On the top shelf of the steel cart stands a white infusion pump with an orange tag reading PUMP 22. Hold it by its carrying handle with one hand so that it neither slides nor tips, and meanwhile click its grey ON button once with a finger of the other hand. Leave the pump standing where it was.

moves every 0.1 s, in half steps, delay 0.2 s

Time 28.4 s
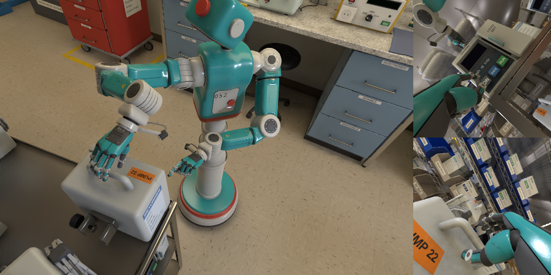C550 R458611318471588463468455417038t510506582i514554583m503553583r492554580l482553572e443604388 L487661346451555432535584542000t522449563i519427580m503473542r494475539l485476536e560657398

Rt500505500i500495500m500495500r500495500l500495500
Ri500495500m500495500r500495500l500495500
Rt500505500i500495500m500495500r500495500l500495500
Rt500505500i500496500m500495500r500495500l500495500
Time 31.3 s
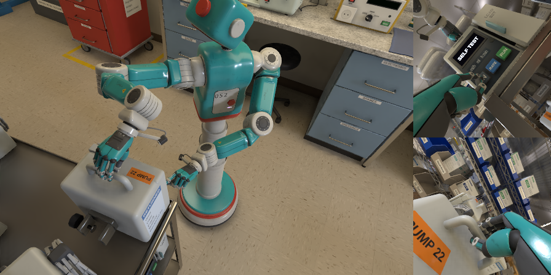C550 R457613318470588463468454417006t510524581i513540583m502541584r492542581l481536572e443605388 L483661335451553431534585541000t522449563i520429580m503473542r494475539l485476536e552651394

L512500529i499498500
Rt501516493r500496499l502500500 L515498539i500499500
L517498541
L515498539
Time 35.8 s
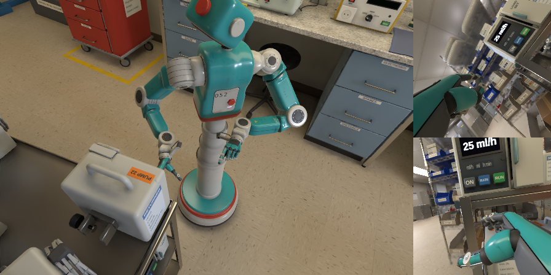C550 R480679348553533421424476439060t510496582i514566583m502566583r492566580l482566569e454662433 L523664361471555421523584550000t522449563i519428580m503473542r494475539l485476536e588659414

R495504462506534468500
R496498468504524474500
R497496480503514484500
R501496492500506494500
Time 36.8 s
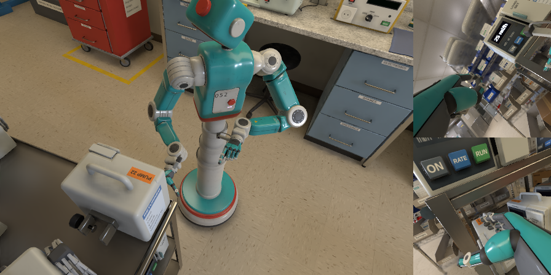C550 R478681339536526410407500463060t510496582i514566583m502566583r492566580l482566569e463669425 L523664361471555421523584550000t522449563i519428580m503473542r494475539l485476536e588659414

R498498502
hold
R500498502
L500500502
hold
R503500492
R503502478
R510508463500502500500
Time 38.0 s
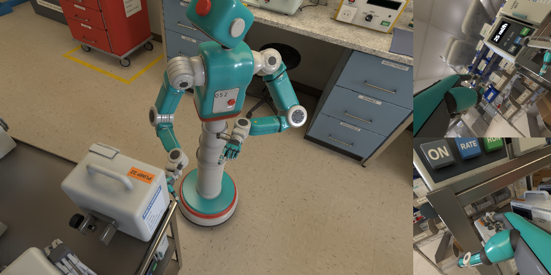C550 R481683328535526410407500463060t510496582i514566583m502566583r492566580l482566569e467671415 L523664361471555421523584550000t522449563i519428580m503473542r494475539l485476536e588659414

R514508469
R509504483
hold
hold
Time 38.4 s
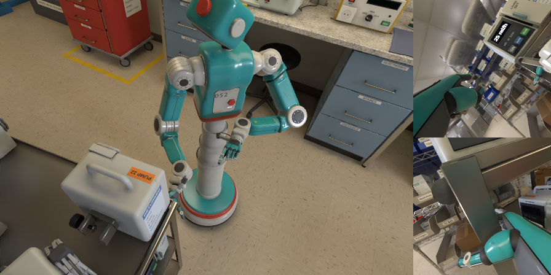C550 R484685321535526410407500463060t510496582i514566583m502566583r492566580l482566569e472672408 L523664361471555421523584550000t522449563i519428580m503473542r494475539l485476536e588659414

R500498502
hold
Rt500505500i500495500m501496500r500496500l500496502
hold
Rr500496500l500496502
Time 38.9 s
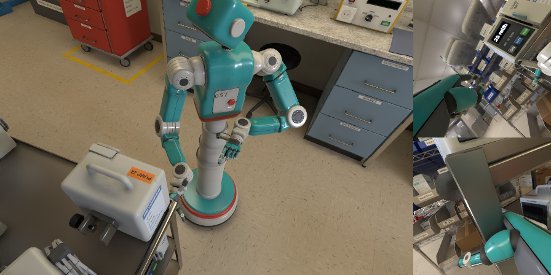C550 R484685320535526410407500463059t510497582i514565583m502566583r492566580l482565570e472672408 L523664361471555421523584550000t522449563i519428580m503473542r494475539l485476536e588659414

Rt500504500i500496500m500496500r500496500l500496502
Rt500504500i500495500m500496500r500496500l500495501
Rt500505500m500496500r500496500l500495501
Rt500504500i500495500m500495500r500496500l500495500
Rt500504500i500495500m500495500r500495500l500495500
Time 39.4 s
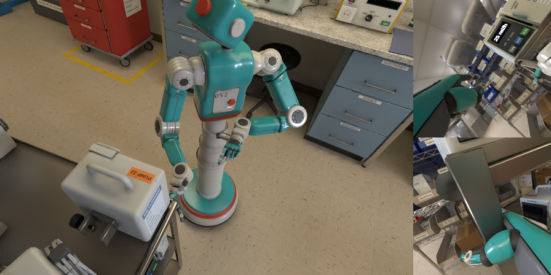C550 R484685320535526410407500463045t510503582i514558583m503560583r492559580l482558572e472672408 L523664361471555421523584550000t522449563i519428580m503473542r494475539l485476536e588659414

Rt500504500i500495500m500495500r500495500l500496500
Rt500504500i500495500m500495500r500495500l500495500
Rt500504500i500495500m500495500r500495500l500495500
Rt500504500i500495500m500494500r500495500
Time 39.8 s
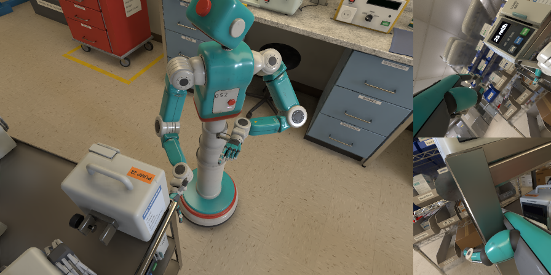C550 R484685320535526410407500463035t510508582i514552583m503554583r492554580l482552572e472672408 L523664361471555421523584550000t522449563i519428580m503473542r494475539l485476536e588659414

Rt500504500i500495500m500494500r500495500l500495500
Rt500505500i500495500m500494500r500495500l500495500
Rt500505500i500495500m500494500r500495500l500495500
Rt500505500i500494500m500494500r500495500l500494500
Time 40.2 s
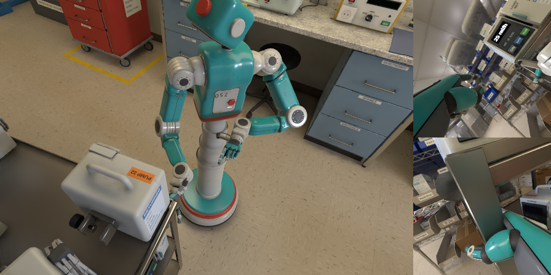C550 R484685320535526410407500463023t510513582i514545583m503546583r492547580l481546572e472672408 L523664361471555421523584550000t522449563i519428580m503473542r494475539l485476536e588659414

Rt500505500i500494500m500494500r500494500l500494500
Rt500505500i500494500m500494500r500494500l500494500
Rt500500499i500494500m500494500r500494500l501494500
Rt500499500i500494500m500494500r500494500l501495500
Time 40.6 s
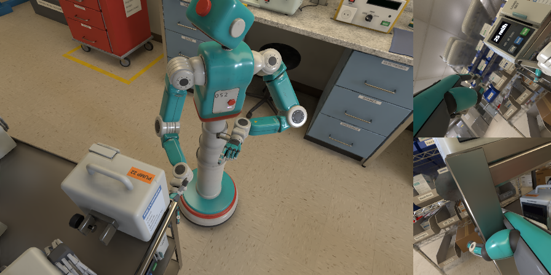C550 R484685320535526410407500463012t510518582i514539583m503540583r492542581l481540572e472672408 L523664361471555421523584550000t522449563i519428580m503473542r494475539l485476536e588659414

Rt500503499m500498499r500492500l501495500
Rt502519494i500492496m500496497r500495500l500498500
Rt505535480i499483489m500492494r500495499l501496499
Rt508540466i498477482m500488492r502491495l501496498
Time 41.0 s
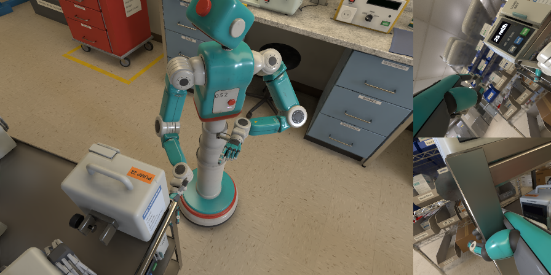C550 R484685320535526410407500463003t510521581i514533583m503534582r492533581l482534573e472672408 L523664361471555421523584550000t522449563i519428580m503473542r494475539l485476536e588659414

Rt507533472m501491494r502489494l503494497
Rt507528477i498480485m501493496r501490494
R494500504t507527478r499493495l504493497
R490498503i498482486
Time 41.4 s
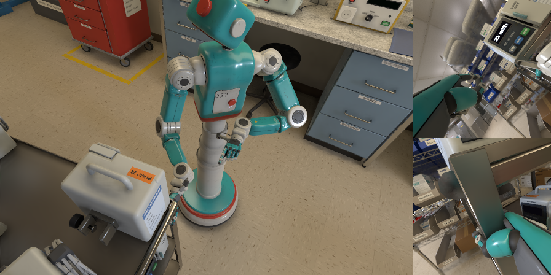C550 R484685320534526410407499464000t510531577i514530580m503530579r494531580l481535573e472672408 L523664361471555421523584550000t522449563i519428580m503473542r494475539l485476536e588659414

R484498503i498482487
R476498502i498483487r502493496l505493497
R468500504r503492496l506493497
R462500504t508529473r502495498l502497499
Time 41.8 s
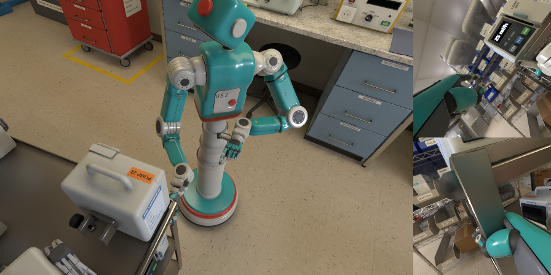C550 R483685320534526410406498465000t509530578i514528580m503529579r491531579l480534572e472672408 L524664361471554421523584550000t522449563i519428580m503473542r494475539l485476536e588659414

R456498501
R454498501r502494497
R456500501t508529474l503496499
R462500502t508528475
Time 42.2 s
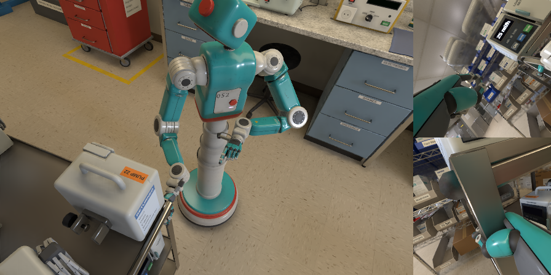C550 R478685320533526409406499465000t509531577i514528580m503529579r492531580l480534573e468671408 L523664361471554421523584550000t522449563i519428580m503473542r494475539l485476536e588659414

R468498502i498483487l504495498
R472498500l504494497
R472498500l505493497
R472498498l505494497
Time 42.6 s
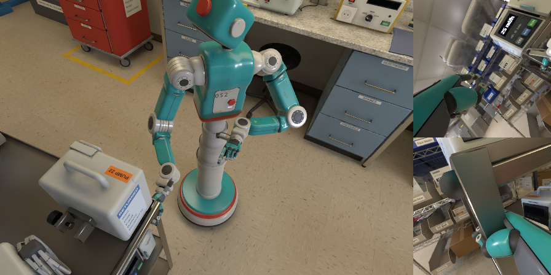C550 R470685320533527410406499465000t510531577i514529580m503529579r492531580l480535573e464669409 L522664361471554421523584549000t522449563i519428580m503473542r494475539l485476536e588659414

R466498500
R462498500l506494497
R458498499t508529474r501495497l503496499
R454498501l503497499
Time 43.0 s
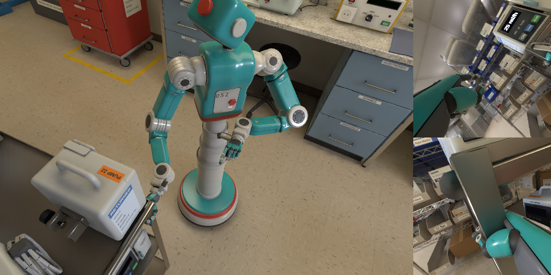C550 R467685320533527410406498465000t510531577i514529580m503529579r492530580l479535572e462668409 L524664361471554421523584550000t522449563i519428580m503473542r494475539l485476536e588659414

R452498503
R448498501l503497499
R448498501r500497498
R446500498
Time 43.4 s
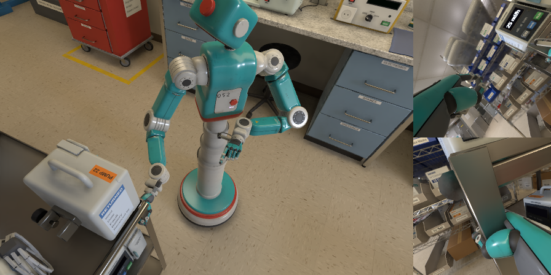C550 R462685319533526409406499466000t509530577i513528579m503528579r493530579l479534572e460667409 L524664361471554421523584550000t522449563i519428580m503473542r494475539l485476536e587659413

R446500498l503497499
R448498499
R500502500500500500500
hold
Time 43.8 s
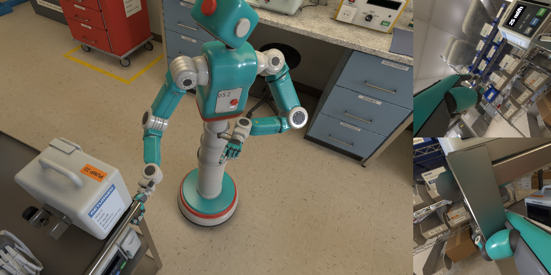C550 R456685319532526409406499466000t509528577i513526579m503527578r493529578l480533572e458666408 L524664361471554421523584550000t522449563i519428580m503473542r494475539l485476536e587659413

Rt508530476i498483487r500497498l503496499
Ri498481486m501493496r500495497l502495498
Ri498481485
Ri498480484
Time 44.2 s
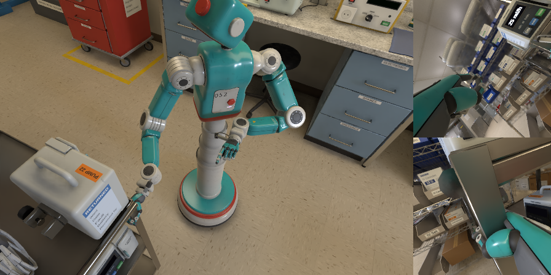C550 R455685319530526408405498468000t510532577i514528580m503529579r493530579l480535573e459667408 L522664361471555421523584549000t522449563i519428580m503473542r494475539l485476536e588659414

Rr502493496
Rr503492496
Rt507527476
Rr501494496
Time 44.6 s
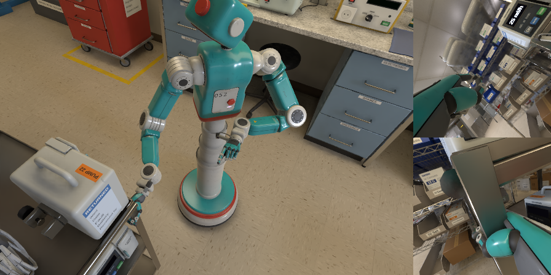C550 R456685319531526409406498467000t509532577i514529580m503529580r492530579l480535573e459667408 L522664361471555421523584550000t522449563i519428580m503473542r494475539l485476536e588659414

R508500501t507527477r503492495
Ri498480483r503491495
R506502500t507526478
R504502500500496496500r504490495
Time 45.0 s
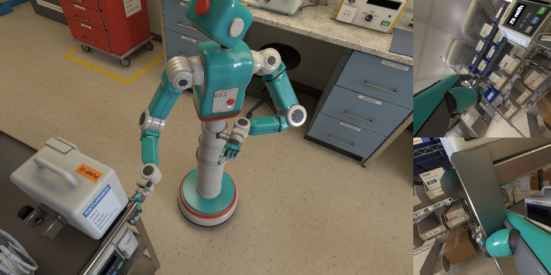C550 R456685319531526409406498467000t509533576i514528580m503529580r491530580l479535573e459667409 L523664361471555421523584550000t522449563i519428580m503473542r494475539l485476536e588659414

R500500502t507526479r502492495
R494500504500496496500
R490502503500496496500i498480484r503490494
R484502505500494496500r502492495
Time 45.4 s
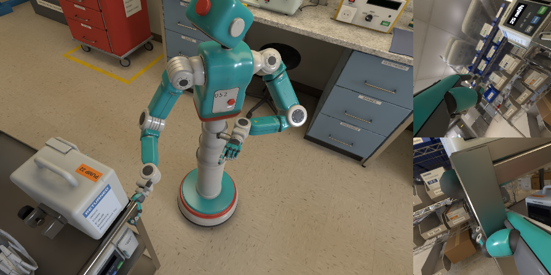C550 R456685319532526409406498466000t509533576i513528580m503529580r492530580l479536573e458666409 L523664361471555421523584550000t522449563i519428580m503473542r494475539l485476536e588659414

R478502507500492496500
R471502508r502491494
R467502510500494494500t508528475i498483487r501495497l503495499
R467502510r501496498
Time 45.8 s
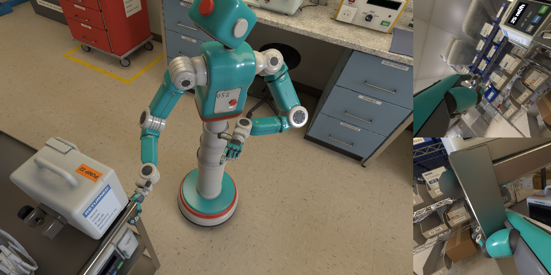C550 R455685319534526410407498465000t509532576i513528580m503528580r492529579l480535573e458666409 L524664361471554421523584550000t522449563i519428580m503473542r494475539l485476536e588659414

R467502508500492494500
R472502506r502495498
Rt508529476
hold
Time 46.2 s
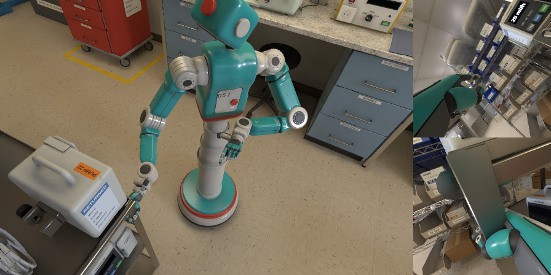C550 R453685321534526410406499465000t509531576i513527579m503528579r492529579l480534573e457665410 L523664361471554421523584549000t522449563i519428580m503473542r494475539l485476536e587659413

Rr502495497
Rr502494497
Rr501495497
R486500499r500497497l503495498
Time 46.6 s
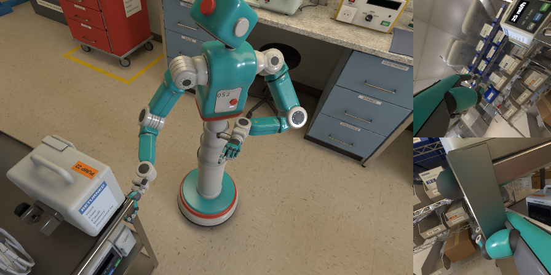C550 R452685321534527410406499465000t509531576i513527579m503528579r493528579l480534573e456665410 L523664361471554421523584549000t522449563i519428580m503473542r494475539l485476536e587659413

Rr500496497
Rr502495497
Rr501496498
Rr502495498
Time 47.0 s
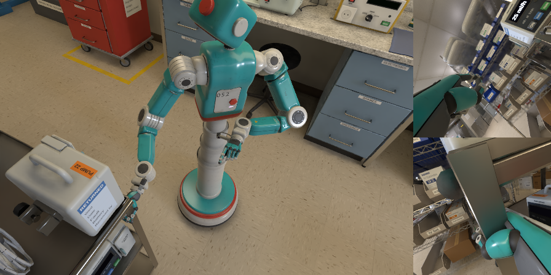C550 R452685321534527410407499464000t509531576i513527579m503528579r492529579l479534573e456665410 L523664361471554421523584550000t522449563i519428580m503473542r494475539l485476536e587659413

R490500501r501496498
R492500503r500497498
R492500505
R491500507l503495498
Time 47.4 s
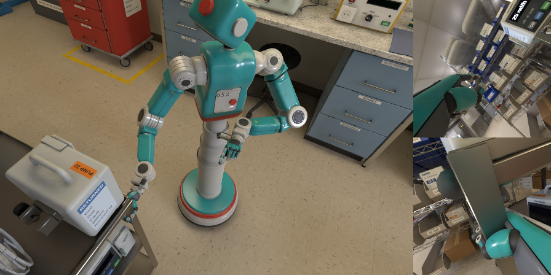C550 R452685321534527410407499464000t509531576i513527579m503528579r494529579l479535573e456665410 L523664361471555421523584550000t522449563i519428580m503473542r494475539l485476536e587659413

hold
R489500509r500496497
Ri498483487
Rr501495497
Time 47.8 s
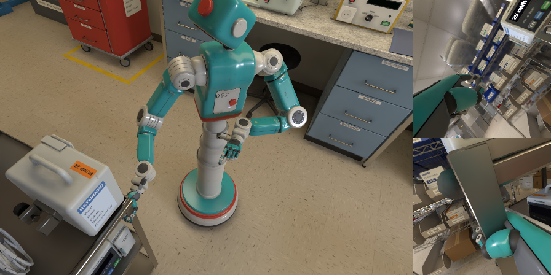C550 R452685321535527410407499464000t509532576i513528580m503528579r492530579l479535573e455665411 L523664361471554421523584550000t522449563i519428580m503473542r494475539l485476536e588659414

Rt507528477r502494497l503495498
Ri498482486
Rr500496497
Rt505521486i498487491m501496497r500497498l501497499
